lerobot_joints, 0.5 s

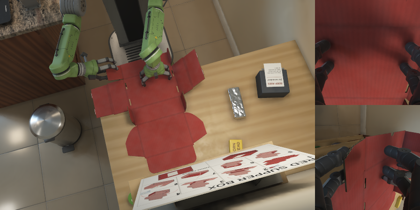R joints 22 -13 57 48 106 -147 -48, 439 -161 43, -7 76 -65, -6 64 76, 50, tips 18 -33 147, 18 33 146, -18 32 146, -18 -34 147. L joints -20 4 55 38 40 -118 -31, 536 35 16, 1 0 -100, 1 100 0, 111, tips 18 64 147, 18 -63 146, -18 -63 146, -18 63 146. Torso joints 766. Base. Camera 1058 0 1253, -30 0 -95, 26 96 -8
{"right_j1.pos": 22.1, "right_j2.pos": -13.4, "right_j3.pos": 56.9, "right_j4.pos": 48.4, "right_j5.pos": 105.9, "right_j6.pos": -146.7, "right_j7.pos": -47.9, "right_grip.pos": 40, "right_thumb_x.pos": 18.4, "right_thumb_y.pos": -33.2, "right_thumb_z.pos": 146.6, "right_index_x.pos": 18.4, "right_index_y.pos": 32.7, "right_index_z.pos": 146.4, "right_middle_x.pos": -18.4, "right_middle_y.pos": 32.4, "right_middle_z.pos": 146.4, "right_ring_x.pos": -18.4, "right_ring_y.pos": -33.9, "right_ring_z.pos": 146.7, "left_j1.pos": -19.5, "left_j2.pos": 4.0, "left_j3.pos": 54.7, "left_j4.pos": 37.8, "left_j5.pos": 39.7, "left_j6.pos": -117.9, "left_j7.pos": -31.4, "left_grip.pos": 88, "left_thumb_x.pos": 18.4, "left_thumb_y.pos": 63.8, "left_thumb_z.pos": 146.6, "left_index_x.pos": 18.4, "left_index_y.pos": -63.2, "left_index_z.pos": 146.3, "left_middle_x.pos": -18.4, "left_middle_y.pos": -63.3, "left_middle_z.pos": 146.3, "left_ring_x.pos": -18.4, "left_ring_y.pos": 63.0, "left_ring_z.pos": 146.5, "t1.pos": 766.3, "forward.pos": 0.0, "left.pos": 0.0, "turn_left.pos": 0.0}

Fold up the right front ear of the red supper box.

{"right_j1.pos": 13.2, "right_j2.pos": -20.6, "right_j3.pos": 65.3, "right_j4.pos": 53.8, "right_j5.pos": 106.0, "right_j6.pos": -142.1, "right_j7.pos": -39.7, "right_grip.pos": 39, "right_thumb_x.pos": 18.4, "right_thumb_y.pos": -32.3, "right_thumb_z.pos": 146.6, "right_index_x.pos": 18.4, "right_index_y.pos": 32.6, "right_index_z.pos": 146.5, "right_middle_x.pos": -18.4, "right_middle_y.pos": 32.4, "right_middle_z.pos": 146.8, "right_ring_x.pos": -18.4, "right_ring_y.pos": -32.6, "right_ring_z.pos": 146.7, "left_j1.pos": -19.3, "left_j2.pos": 4.2, "left_j3.pos": 53.2, "left_j4.pos": 37.5, "left_j5.pos": 39.2, "left_j6.pos": -116.5, "left_j7.pos": -32.1, "left_grip.pos": 76, "left_thumb_x.pos": 18.3, "left_thumb_y.pos": 62.7, "left_thumb_z.pos": 146.6, "left_index_x.pos": 18.4, "left_index_y.pos": -58.2, "left_index_z.pos": 148.2, "left_middle_x.pos": -18.4, "left_middle_y.pos": -63.6, "left_middle_z.pos": 146.1, "left_ring_x.pos": -18.4, "left_ring_y.pos": 56.3, "left_ring_z.pos": 147.6, "t1.pos": 765.5, "forward.pos": 0.0, "left.pos": 0.0, "turn_left.pos": 0.0}
